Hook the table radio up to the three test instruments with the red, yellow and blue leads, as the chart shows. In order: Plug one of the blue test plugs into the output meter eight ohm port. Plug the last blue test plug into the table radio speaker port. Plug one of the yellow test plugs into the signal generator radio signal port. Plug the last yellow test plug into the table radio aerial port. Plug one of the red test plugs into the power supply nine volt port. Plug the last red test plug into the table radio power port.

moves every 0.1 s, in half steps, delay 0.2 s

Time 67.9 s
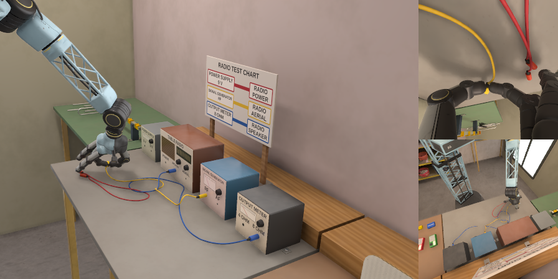C520 R404664622474588540405485471004t500484659i530607670m500511661r470606671e353515563

Ri500493504r500496502
R500498500
R500496500e490500501
R500492498500502500500m500487492r500498500
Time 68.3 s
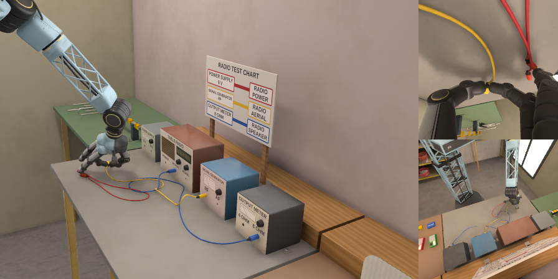C520 R404664622474588540405485471004t500484659i530599675m500511661r470599675e353515563

R502488492500506500500m500488493
R509480488500512500500i500499500r500497501
R515472481500520500500r500497501
R521466475500528500500
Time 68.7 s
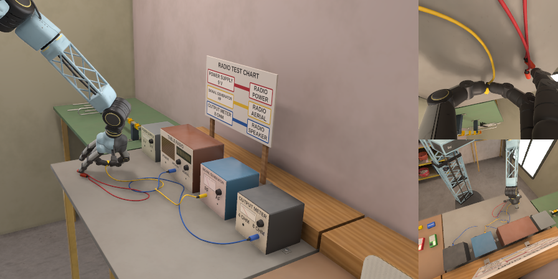C520 R404662622475588540405485473004t500484659i530597676m500511661r470597675e352514563

R526462467498536500500i500498500m500487493
R536460460498542500500t500510494m500485491
R544462454498546500500t500511493m500483489
R549468447498550500500t500513492m500481488
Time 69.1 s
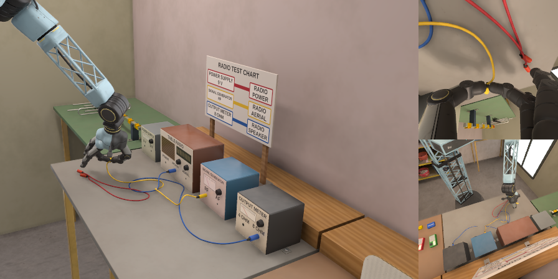C520 R408656617483588544402485491004t500484659i530596676m500511661r470594676e350505562

R553474445498552500500t500514491m500479486
R557482443498550500500t500515490m500477484
R559490441498548500500e506484496
R563496439498548498500
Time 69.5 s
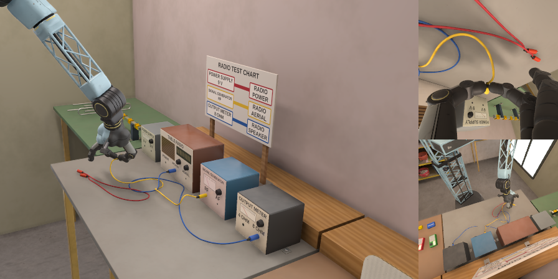C520 R420649605500589546406484530003t500484659i530594676m500511661r470594676e352494559

R563500439500546498500
R565502439500544500500
R565508439500540500500
R563514441498536500500
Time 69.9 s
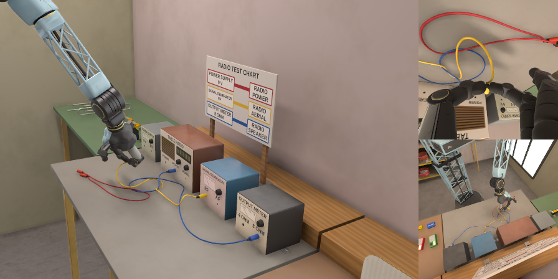C520 R433648593515589544421484559003t500484659i530594676m500511661r470594676e355493559

R559522443498530500500e534520498
R560524451500524500500e532528500
R558526459500518500500
R555528471500514498500
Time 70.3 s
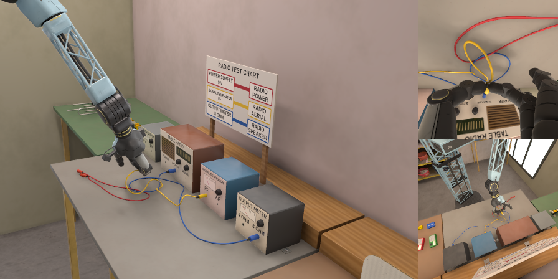C520 R446651581524589538438484577003t500484659i530594676m500510661r470594676e363496558

R553526485500510498500t500513492i500499501m500482489r500499501
R550524497500506500500t500510493m500485491
R544518508500504500500t500509494m500486492
R537514512t500508495m500488494
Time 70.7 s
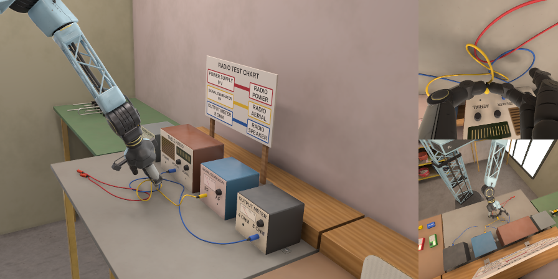C520 R457657576528589536445484582003t500484659i530594676m500511661r470594676e371502557

R527510517t500509494m500487493
R523508515t500508495i500501500m500489494r500501499
R518506509
R512502505m500488493
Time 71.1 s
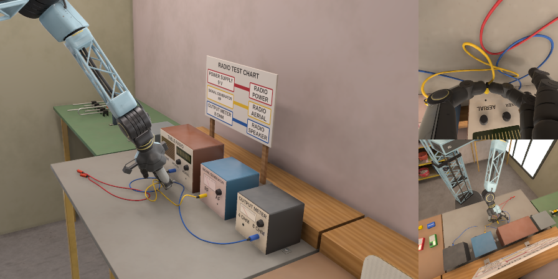C520 R465660578528589535446484583003t500484659i530593677m500511661r470593677e377504555

hold
hold
hold
Ri500513493r500512494
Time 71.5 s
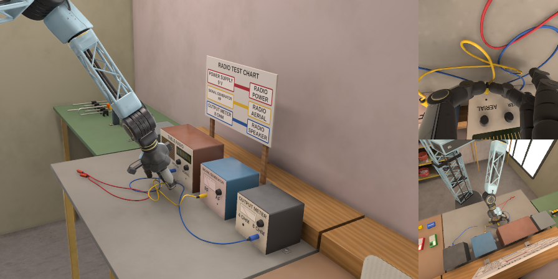C520 R467660579528589536446484583003t500484659i530594677m500511661r470594676e379505555

Rr500513493
Ri500513493r500513493
Ri500513492r500513492
Ri500513491r500513491
Ri500512491r500512491
